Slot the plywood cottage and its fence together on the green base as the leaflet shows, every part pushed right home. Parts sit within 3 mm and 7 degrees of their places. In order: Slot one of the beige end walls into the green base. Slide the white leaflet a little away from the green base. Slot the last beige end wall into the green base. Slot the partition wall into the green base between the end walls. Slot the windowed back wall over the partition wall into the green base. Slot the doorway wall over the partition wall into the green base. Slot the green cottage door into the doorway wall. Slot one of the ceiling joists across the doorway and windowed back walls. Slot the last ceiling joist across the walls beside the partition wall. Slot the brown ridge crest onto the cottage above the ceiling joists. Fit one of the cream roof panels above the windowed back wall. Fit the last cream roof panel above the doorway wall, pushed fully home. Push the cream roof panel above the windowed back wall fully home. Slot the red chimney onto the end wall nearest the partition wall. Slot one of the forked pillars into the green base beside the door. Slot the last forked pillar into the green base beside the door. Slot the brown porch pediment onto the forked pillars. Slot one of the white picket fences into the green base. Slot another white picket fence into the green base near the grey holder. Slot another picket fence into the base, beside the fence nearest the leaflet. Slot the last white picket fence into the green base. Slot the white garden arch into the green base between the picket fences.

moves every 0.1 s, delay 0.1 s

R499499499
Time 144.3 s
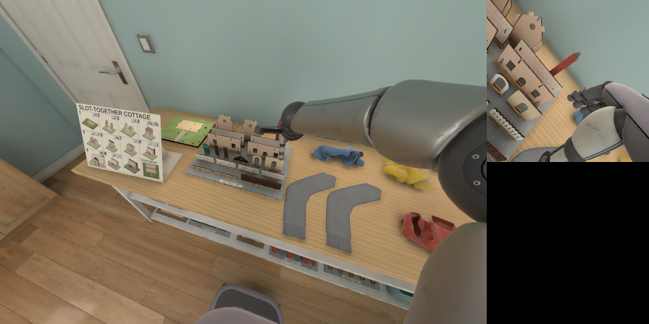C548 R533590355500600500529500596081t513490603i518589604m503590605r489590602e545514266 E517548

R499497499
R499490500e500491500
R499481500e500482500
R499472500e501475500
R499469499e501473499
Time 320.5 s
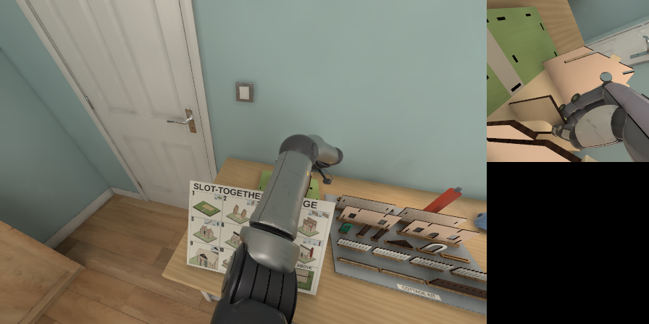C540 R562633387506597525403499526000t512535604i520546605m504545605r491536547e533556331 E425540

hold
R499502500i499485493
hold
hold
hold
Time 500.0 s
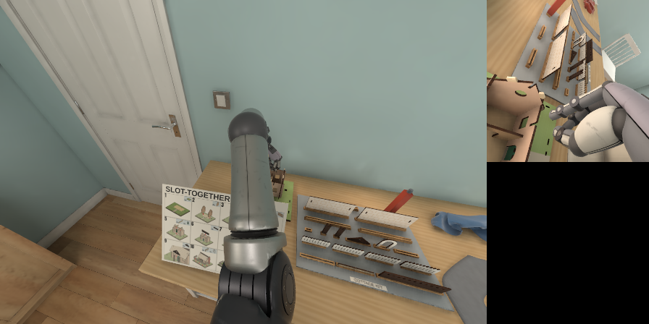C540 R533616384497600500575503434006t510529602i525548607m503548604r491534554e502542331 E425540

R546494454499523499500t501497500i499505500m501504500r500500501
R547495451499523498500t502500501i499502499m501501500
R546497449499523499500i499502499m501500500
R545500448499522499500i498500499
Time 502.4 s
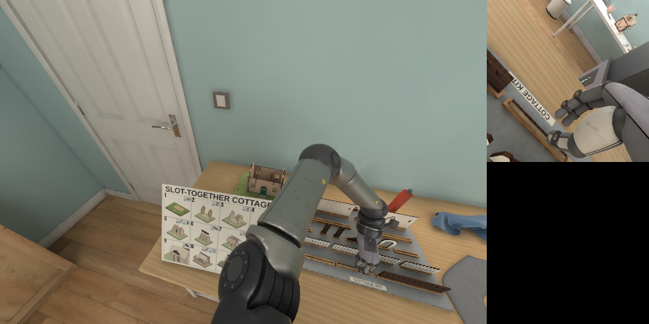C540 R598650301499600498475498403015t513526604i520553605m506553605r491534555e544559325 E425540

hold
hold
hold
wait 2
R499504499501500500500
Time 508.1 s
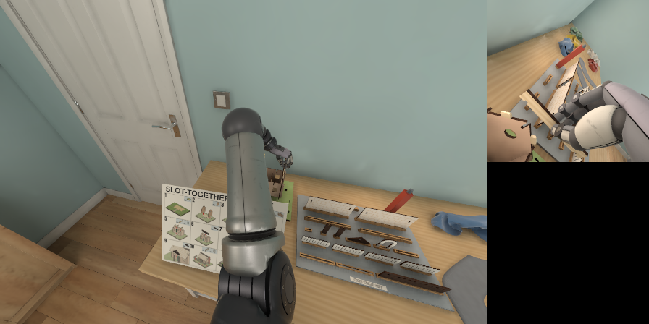C540 R543615387518598494594481471000t513534604i520546605m505546605r491536547e499540330 E425540

R488525512
R493522505
R497517502
R499510500
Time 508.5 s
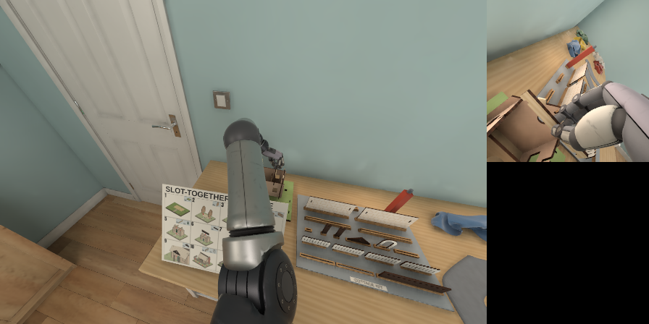C540 R538623393518598494594481473000t512534604i519546605m505546605r491536547e499549334 E425540

hold
hold
hold
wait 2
R500499498
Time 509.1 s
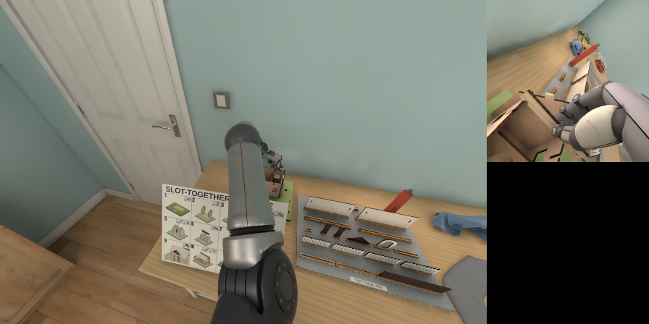C540 R537626393518598494594481473000t512534604i519546605m505546605r491536547e499551335 E425540

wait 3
R500503498500500497500
R500507498499499495500
R500510498499499495500
R500511499
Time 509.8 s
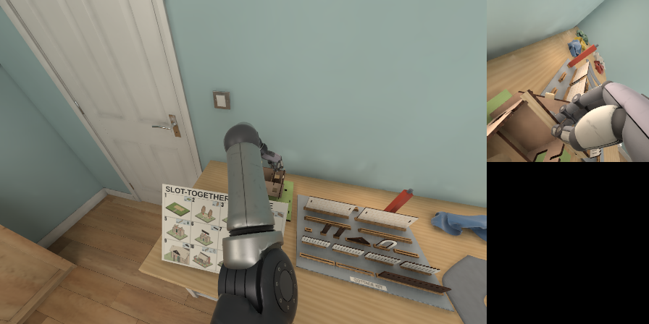C540 R538627393521598494594478473000t512534604i519546605m505546605r491536547e498552335 E425540

R500510499
R500508499
hold
hold
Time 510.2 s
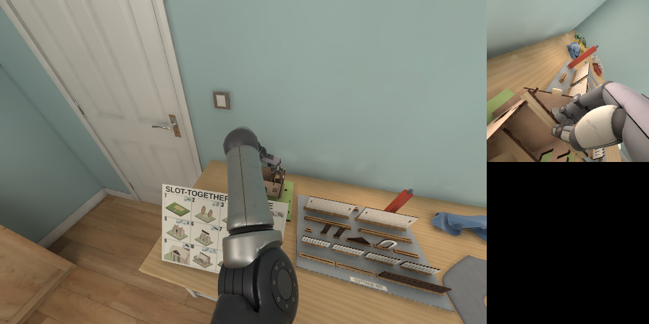C540 R538630393523597494593476474000t512534604i519546605m505546605r491536547e498555336 E425540

R499500499
hold
hold
Rt501513495i499492497m499492496
R500500499
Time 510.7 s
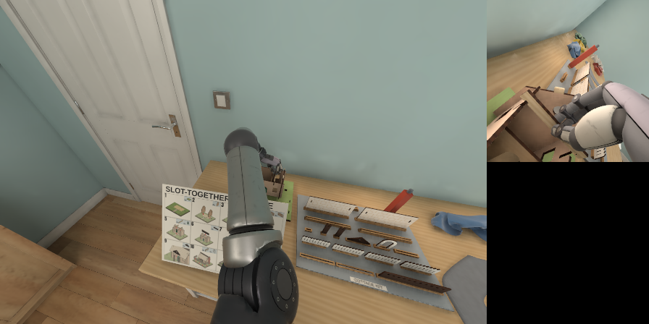C540 R538631393523597494593476474000t512534604i519546605m505546605r491536547e498555336 E425540

R500501499
R500502499
R499502499
R499502499
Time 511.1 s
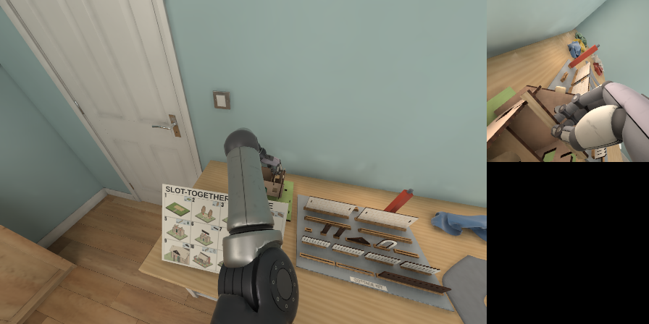C540 R538632393523597494593476474000t512534604i520545605m504545605r491536547e498556336 E425540

R500502498
R500503498
R500503499
R500503499
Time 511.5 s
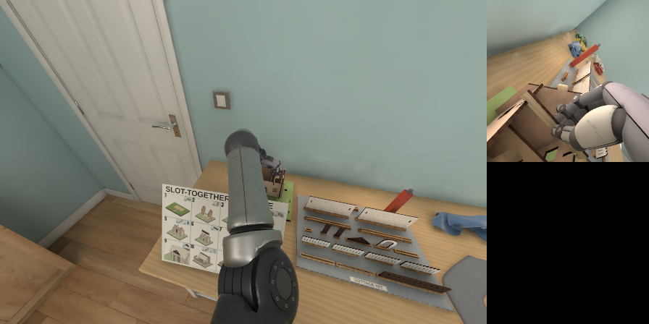C540 R538633393523597494593476474000t512534604i520545605m504545605r491536547e498556336 E425540

R499503499
R499504499
R499505499
R500505499
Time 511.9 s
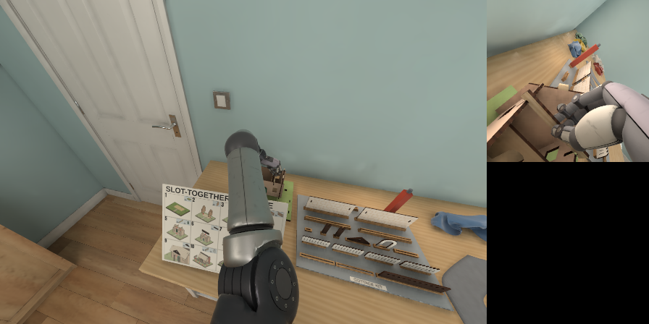C540 R538633393523597494593476474000t512534604i520545605m504545604r491536547e499557337 E425540

hold
R500500500500500500500
R500499499
hold
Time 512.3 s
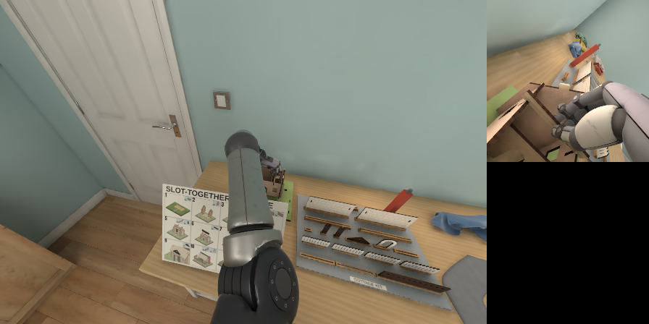C540 R538633393524597494593476474000t512534604i519545605m504545604r491536547e499557337 E425540

R500500499
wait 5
R500500499500499500500
R499500499500498500500
hold
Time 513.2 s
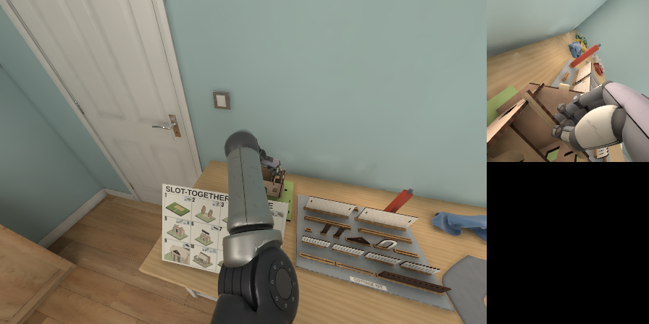C540 R538633393524597494593476474000t512533604i519545605m504545604r491536547e498557337 E425540

R499501499500498500500
hold
R499502499t500514494i498492496m501494497
R499503499
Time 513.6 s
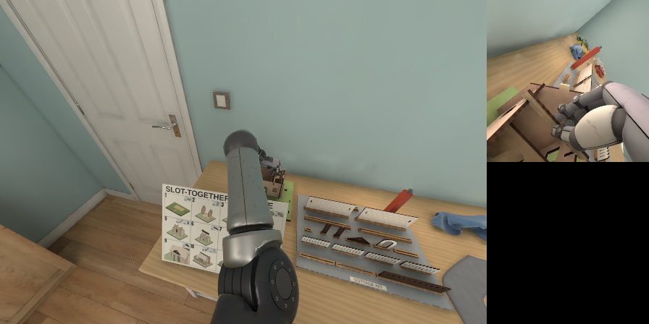C540 R538633393524597494594475476000t512533604i519545605m504545604r491536547e498556337 E425540

R499504499
R499504499
R499505499
R499506499
R499500500
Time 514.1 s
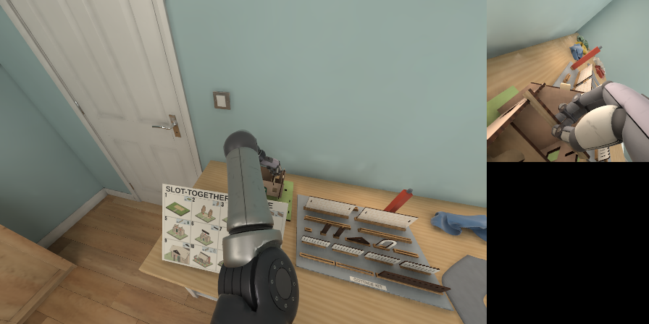C540 R538634393524597495594475476000t512534604i519546604m506545604r491536547e498557337 E425540

hold
hold
R499500499
hold
hold
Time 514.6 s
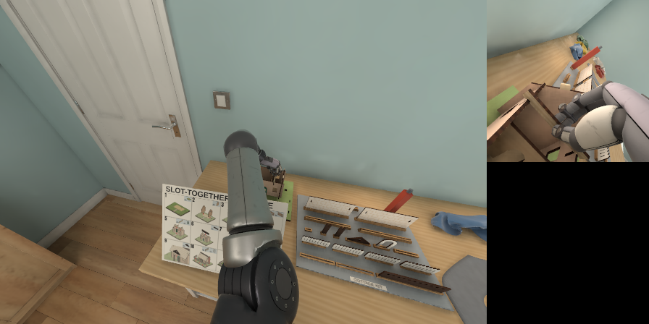C540 R538634393524597494594475476000t512534604i519546604m506545604r491536547e498557337 E425540

hold
R499500499500499501500
R498500499
R498500499500498500500
R498500499500498500500
R497500499500498500500
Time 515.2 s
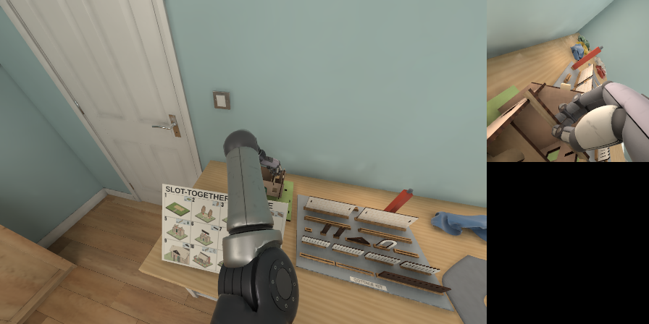C540 R537634393524597494594476477000t512534604i519546604m506545604r491536547e498556336 E425540

R497501500
hold
R498503499
Rt501513495
R497504499
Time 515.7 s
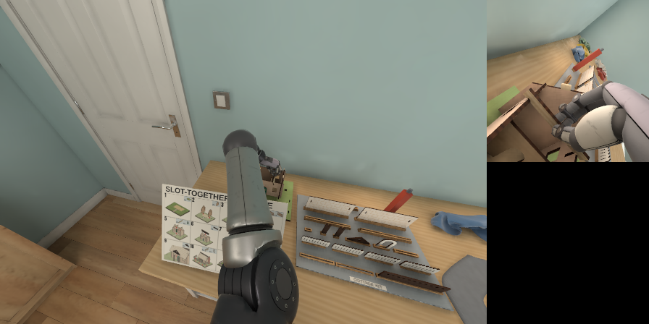C540 R537634393524597495595475479000t512534604i519546605m506546604r491536547e497556337 E425540

R497505500
R497506500
R498499500
hold
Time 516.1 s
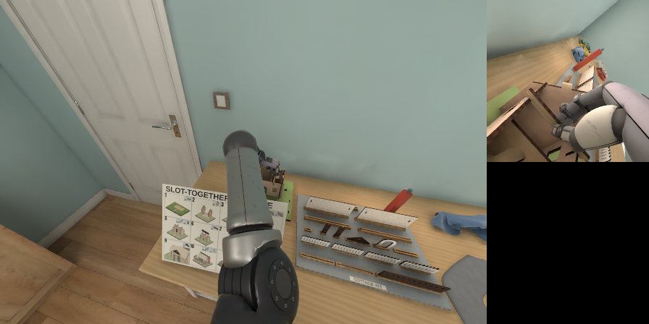C540 R537634393524597495594475479000t512534604i519546605m506546604r491536547e497556337 E425540

hold
R499499499
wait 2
R498500499t500507498i500495499m499496499
Rt500501500i500500501m500499500
Rt500498500i500502500m500501500
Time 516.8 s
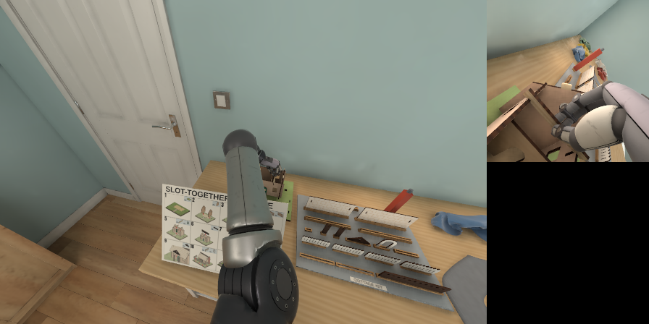C540 R537634393524597495595476479000t512534604i519547605m506546605r491536547e497556336 E425540

R498500499t500497499i500503499m500503499
R498498499t500496499i500504499m500504499
R498495499t500496500
R498491500i499502500m501503500
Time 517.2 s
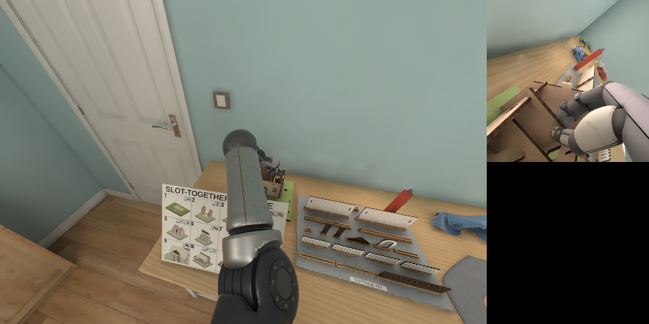C540 R537634393524597495595476479007t512530603i519551605m506550604r491536547e497555336 E425540

R499490499t500497500m500502500r500499502
R499492499t500497501i500501501m500502501r500499504
R499495499m499501501r500499504
Ri501501500m499501501r500499505
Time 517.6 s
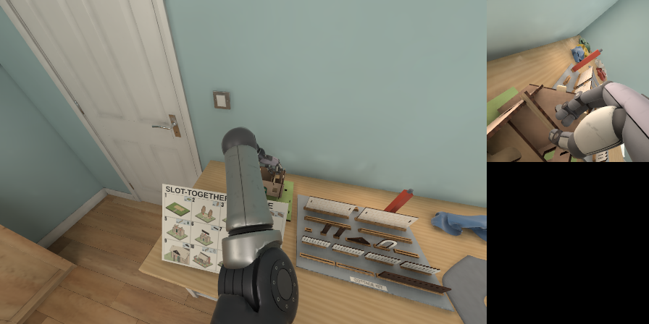C540 R536631393524597495595476479013t512527604i519552605m506552605r491535550e497554336 E425540

Rr500499504
Rt501504500i501495500m500496500r500499504
Rt501506500i501496500m500495500
Ri500496500m500495500
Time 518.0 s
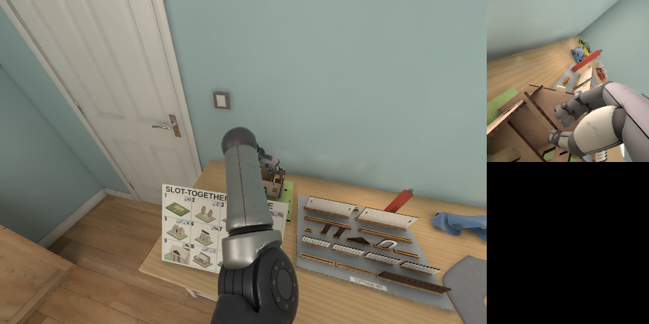C540 R536631393524597495595476479011t512527605i520551605m506551605r491533555e497554336 E425540

Rt500505500i500494500m500495500
Rt500505500m500495500
Rt500505500i500495500m500495500
Rt500503499i499497499m500498499
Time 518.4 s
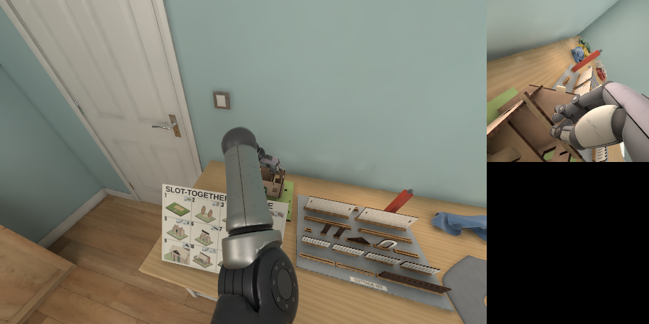C540 R536631393524597495595476479000t513534605i520545606m506545605r491533556e497554336 E425540

Rt501512495i498493497m499494497r500501498
Rt502522489i497488495m499489494r500500497
Rt503524489i497488495m499489494
Rt502514494i498492497m500494497r500500498
Rt501503499i499497499m500499500r500500498
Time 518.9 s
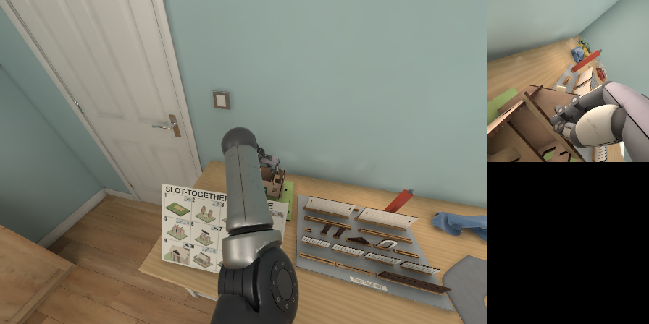C540 R536631393524597495595476479000t513540603i520542605m504541604r491534553e497554336 E425540

Rt500498501i500499500m501501501r500500498
R500498499t499499500r500500498
R501497499r500501498
R502497498r500501499
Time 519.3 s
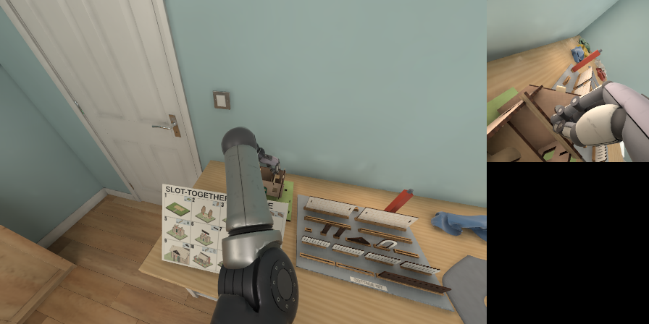C540 R536631393524597495595476479000t513538604i521543606m505541605r491534551e497554336 E425540

R502498498r500501500
R501500499
R501502499t500501499
R501503499
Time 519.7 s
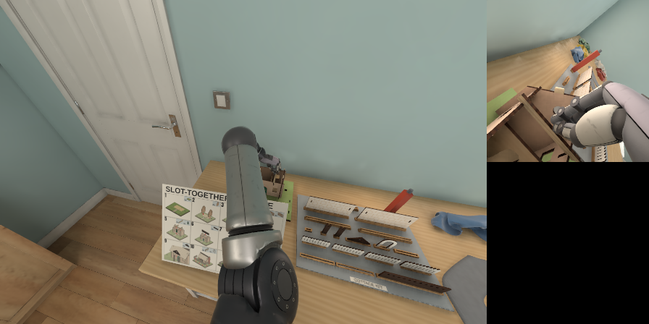C540 R537630393524597495595476479000t513538603i521543606m505541605r491535550e497553335 E425540

R501503499m500501500
R502503499
R502503499
R502504499t500504499i499497499m500499500r500500501
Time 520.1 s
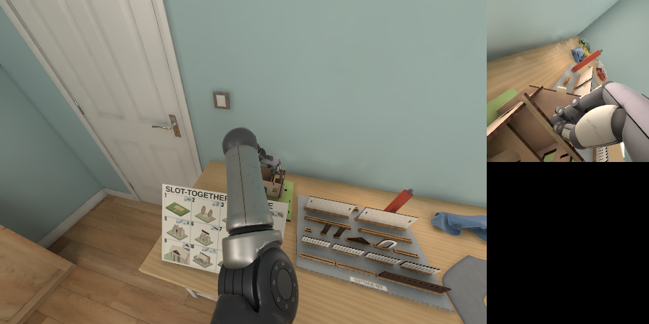C540 R537632393524597495595476479000t513538603i521543606m505542604r491535550e497554336 E425540

R502507499
R502509499i499496499r500500502
R502511499t501505499m500498499
R502513499t501506498i498495498m500497498
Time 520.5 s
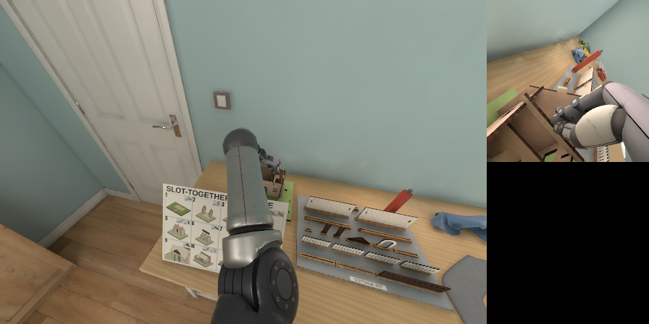C540 R538632394524597495595475479000t513538603i521543606m504542605r491535551e498555337 E425540

R502514499t501507498
R503516499t501508497i498494497m500495498r500500499
R501501501500500500500
Rt501509497i498493497m500493498
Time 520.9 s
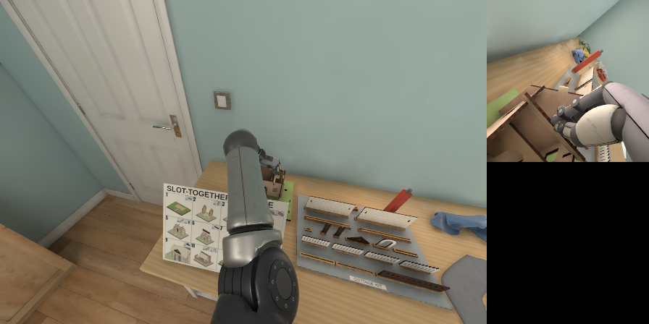C540 R538632395525597496595475479000t513540603i520543606m505543604r491535552e499556338 E425540

Rt501510496m500493497r500500499
Rt502511495i497493497
Rt502512495i497492497m500493497r500500499
Rt502513494m500493496r500500499
